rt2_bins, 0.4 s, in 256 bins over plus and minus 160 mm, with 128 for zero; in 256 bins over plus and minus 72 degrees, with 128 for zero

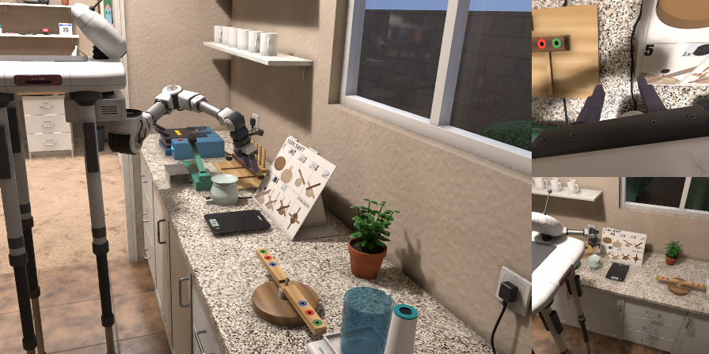R 743 -26 1012, 39 10 -91, 22 -98 -1, 52. Base. Camera 114 -1823 1626, 34 88 -33, 94 -35 4

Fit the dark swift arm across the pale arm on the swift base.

0 128 128 128 128 128 128 134 124 174 142
